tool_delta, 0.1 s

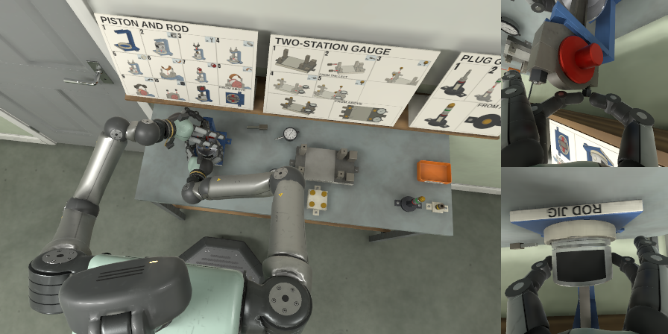R -166 1250 428, 11 50 86, -99 0 12, 77, tips 0 -52 145, 23 78 145, 0 43 145, -23 77 145. L -155 1085 465, 62 65 43, -59 4 80, 7, tips 0 16 129, 23 -93 138, 0 -9 131, -23 -91 138. Base. Camera 1307, 0 96 27, 100 0 0

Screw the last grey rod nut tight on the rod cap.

R500500500500500500485t500514499i500501500m500480497r500501500 L500501501508500507493t500493496i500501501m500510495r500504502 B500500500
